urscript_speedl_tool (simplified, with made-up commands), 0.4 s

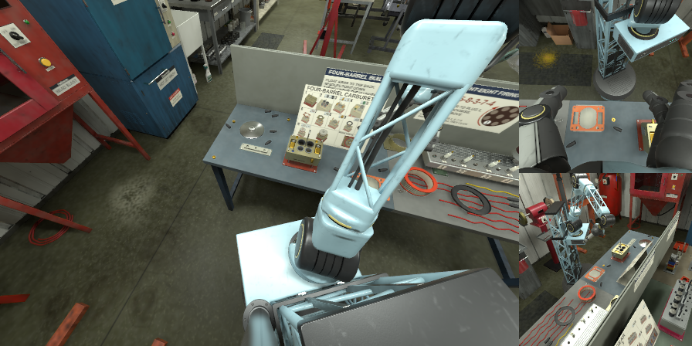R 475 422 415, -22 73 -65, -95 0 31, 137, tips 0 -81 176, 30 123 159, 0 79 178, -30 125 157. Base. Camera 1614, 0 83 55, 100 0 0

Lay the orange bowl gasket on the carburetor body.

speedl(in_tool([-0.080, -0.127, -0.048, -0.41, -0.31, 0.50]), a=5)
rq_move(25)
set_thumb([0.000, 0.000, 0.000])
set_index([0.000, 0.000, 0.000])
set_middle([0.000, 0.000, 0.000])
set_ring([0.000, 0.000, 0.000])
set_base([0.000, 0.000, 0.000])
